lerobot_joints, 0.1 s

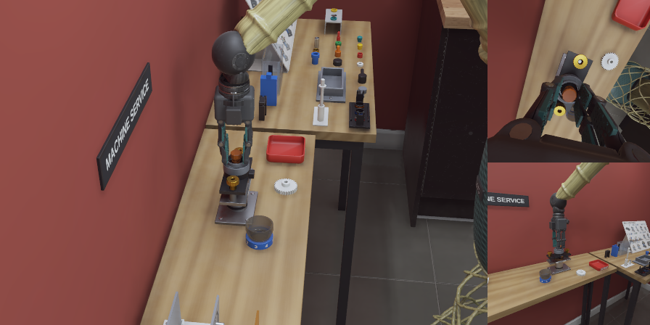R joints 150 -2 20 100 -11 -52 113, 720 -31 159, 0 -1 -100, -100 -4 0, 32. Torso joints 497. Camera 585 1256 1002, 8 -83 -56, -100 -9 -1
{"j1.pos": 150.3, "j2.pos": -1.7, "j3.pos": 20.3, "j4.pos": 100.1, "j5.pos": -11.2, "j6.pos": -52.2, "j7.pos": 113.1, "grip.pos": 28, "t1.pos": 497.0}

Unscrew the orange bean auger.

{"j1.pos": 150.5, "j2.pos": -2.4, "j3.pos": 19.6, "j4.pos": 100.1, "j5.pos": -10.0, "j6.pos": -52.1, "j7.pos": 116.0, "grip.pos": 16, "t1.pos": 496.8}
